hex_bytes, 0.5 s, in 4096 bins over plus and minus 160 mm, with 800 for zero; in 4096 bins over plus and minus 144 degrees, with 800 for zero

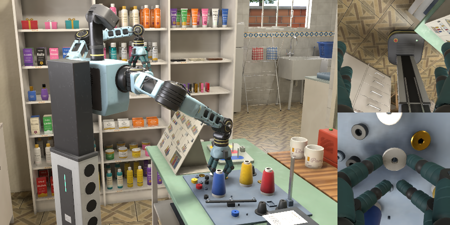R 217 626 1436, 0 100 0, 96 0 27, 25, tips 19 -20 131, 19 22 131, -19 11 128, -19 -11 128. L -169 254 2067, 0 100 0, 77 0 -64, 112, tips 19 66 131, 19 -66 131, -19 -66 131, -19 66 131. Base. Camera 672, 0 24 97, 100 1 0

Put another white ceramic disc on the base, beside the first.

C31BAD6CE8018026DBE84800800800800800800800800800800800800806802802800800800000800800800800800800800800800800800800800800800
